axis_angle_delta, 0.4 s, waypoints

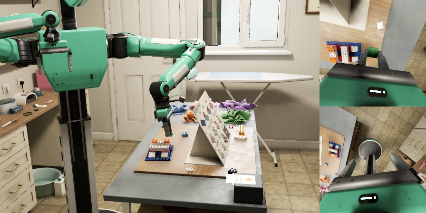R 404 -130 1348, 0 0 -100, 0 -100 0, 110. L 505 332 1026, 10 14 -98, 81 -58 0, 31. Base. Camera 1979 -308 1604, -89 36 -27, 39 92 -3

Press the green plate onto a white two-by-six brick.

right position: 0.0 0.0 0.0; rotation: 0.38 -0.91 0.18 0.1
left position: -14.3 -1.2 -3.6; rotation: -0.01 0.10 0.99 5.0; gripper: 2.1
base: 0.0 0.0 0.0
